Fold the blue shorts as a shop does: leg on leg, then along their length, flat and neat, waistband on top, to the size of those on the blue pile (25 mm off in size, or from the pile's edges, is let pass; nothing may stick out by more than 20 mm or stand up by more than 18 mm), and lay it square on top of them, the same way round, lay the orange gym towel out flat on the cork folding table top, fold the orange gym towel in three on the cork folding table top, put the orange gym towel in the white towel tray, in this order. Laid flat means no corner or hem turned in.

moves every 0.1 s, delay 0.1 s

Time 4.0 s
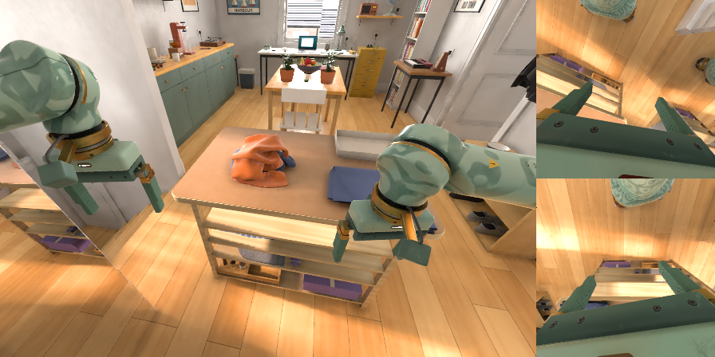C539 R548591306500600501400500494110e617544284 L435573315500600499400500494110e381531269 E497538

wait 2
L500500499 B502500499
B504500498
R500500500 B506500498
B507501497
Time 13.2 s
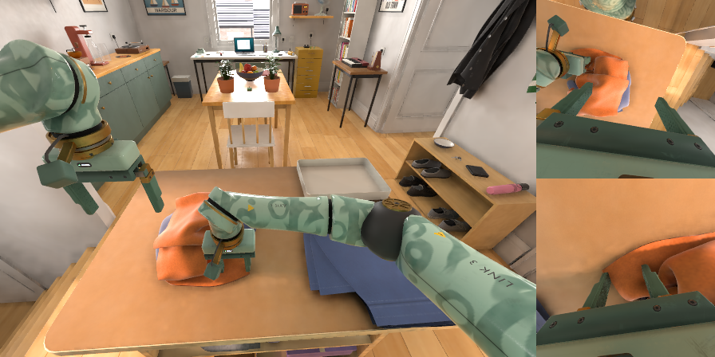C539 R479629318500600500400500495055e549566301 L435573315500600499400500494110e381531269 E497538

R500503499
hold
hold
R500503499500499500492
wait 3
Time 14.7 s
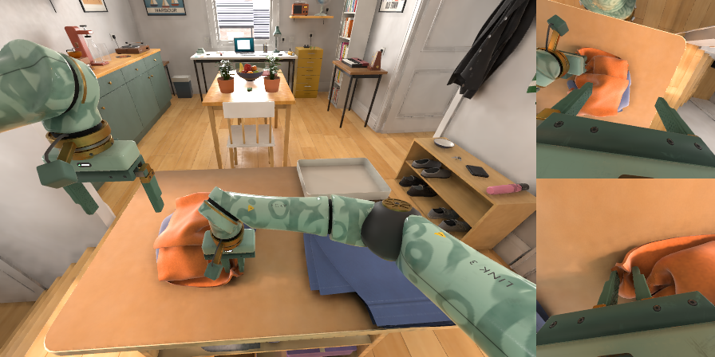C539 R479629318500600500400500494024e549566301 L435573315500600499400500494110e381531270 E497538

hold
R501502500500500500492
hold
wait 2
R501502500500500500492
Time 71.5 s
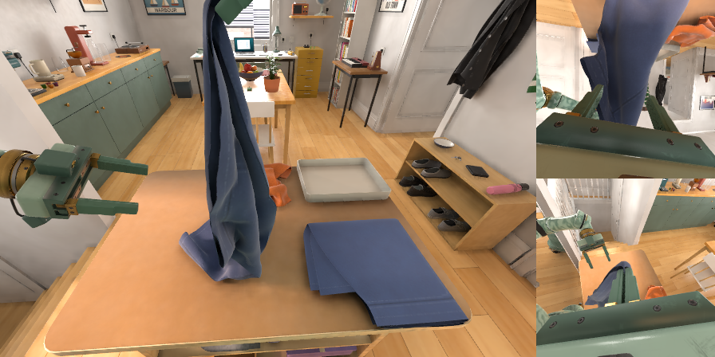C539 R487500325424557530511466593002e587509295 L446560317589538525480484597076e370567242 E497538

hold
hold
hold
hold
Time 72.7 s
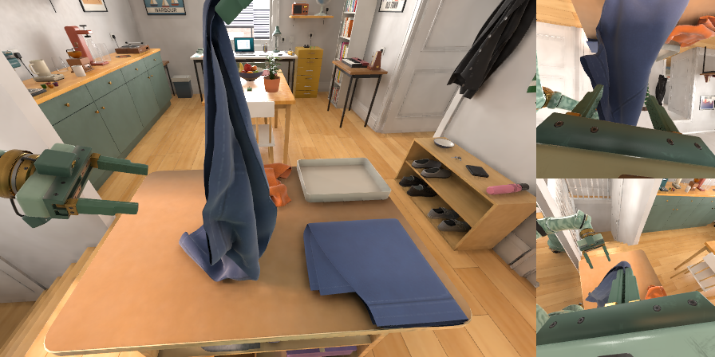C539 R487500325424557530511466593002e587509295 L446560317589538525480484597076e370567242 E497538

hold
hold
hold
hold
hold
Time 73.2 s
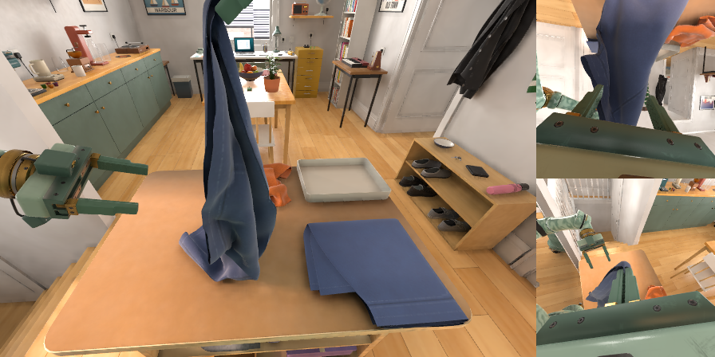C539 R487500325424557530511466593002e587509295 L446560317589538525480484597076e370567242 E497538

hold
hold
hold
hold
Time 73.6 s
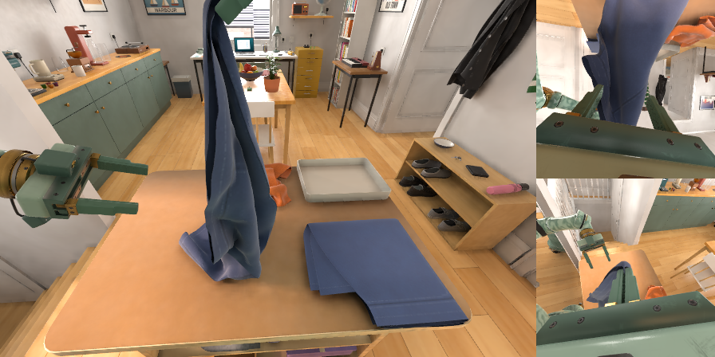C539 R487500325424557530511466593002e587509295 L446560317589538525480484597076e370567242 E497538

hold
hold
hold
hold
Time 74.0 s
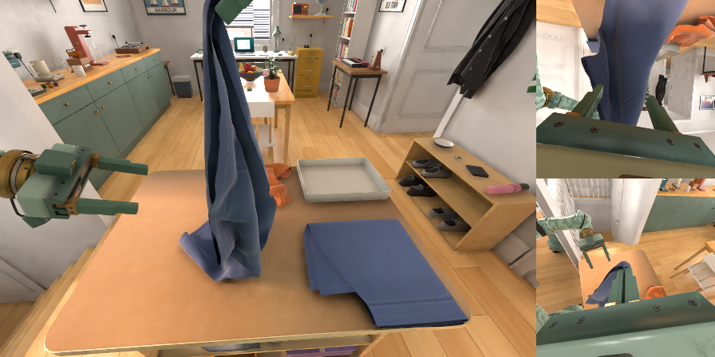C539 R487500325424557530511466593002e587509295 L446560317589538525480484597076e370567242 E497538

hold
hold
hold
hold
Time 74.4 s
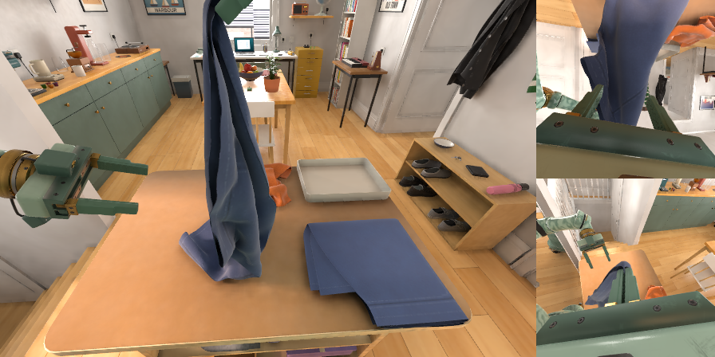C539 R487500325424557530511466593002e587509295 L446560317589538525480484597076e370567242 E497538

hold
hold
hold
hold
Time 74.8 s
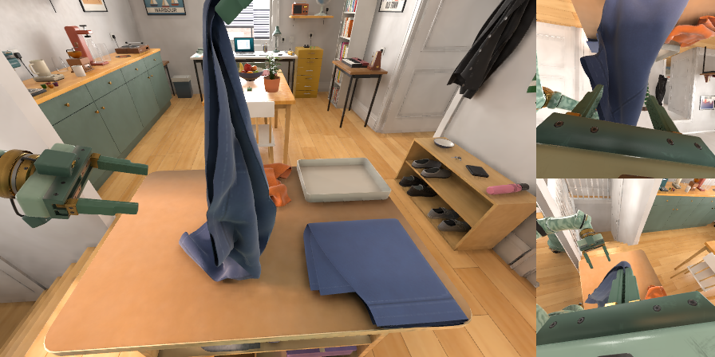C539 R487500325424557530511466593002e587509295 L446560317589538525480484597076e370567242 E497538

hold
hold
hold
hold
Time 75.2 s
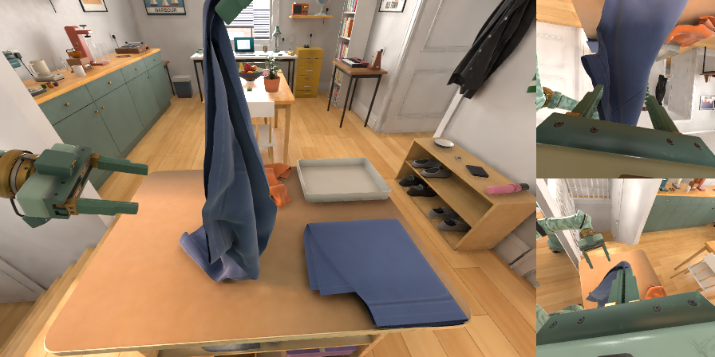C539 R487500325424557530511466593002e587509295 L446560317589538525480484597076e370567242 E497538

hold
hold
R500498502500502500500 L500500498499499500500
R500497505500503500500 L500501497499497499500
R500496508501505500500 L500501496498494499500
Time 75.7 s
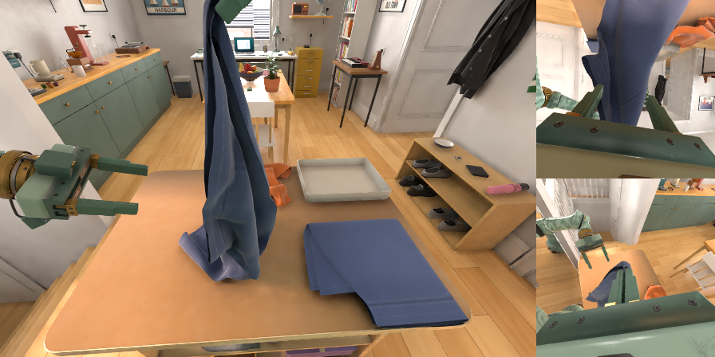C539 R487499326424558531513466593002e587509295 L446561317589538525479485597076e370567241 E497538

R500495511501507500500 L500501496498493500497
R500494513500508501500 L500501495498492500500
R500494514500509501500 L500502495497491499500
R500494515501509500500 L500502495497491499500
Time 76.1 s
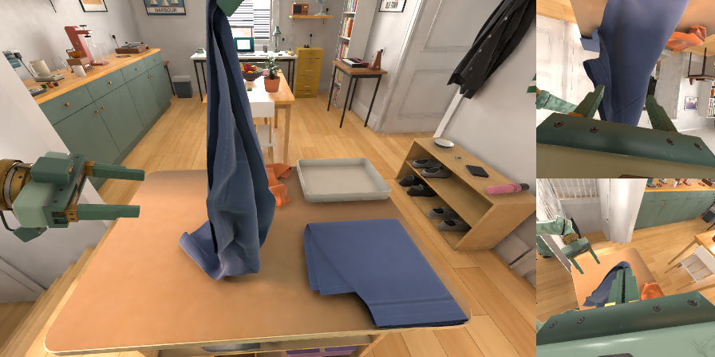C539 R487498332428557539522466591002e585507294 L446562315586538534468488594073e368564236 E497538

R500494514501509500500 L499501495497491500500
R500494514500509500500 L499502495497491500500
R500494514500509500500 L499502495497491499496
R501494514501509501500 L499502494497491499500
